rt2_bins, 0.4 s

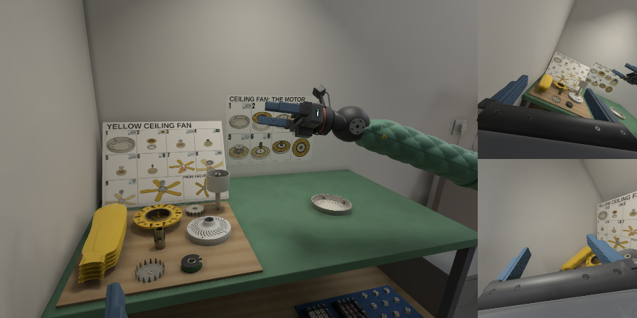R 669 -212 341, 71 70 9, 67 -63 -39, 110. L 508 285 213, 91 -41 8, -42 -89 20, 110. Base. Camera 277 292 416, 66 -69 -29, -72 -69 3

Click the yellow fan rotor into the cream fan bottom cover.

0 136 157 147 149 114 144 0 128 128 128 128 128 128 0 128 128 128
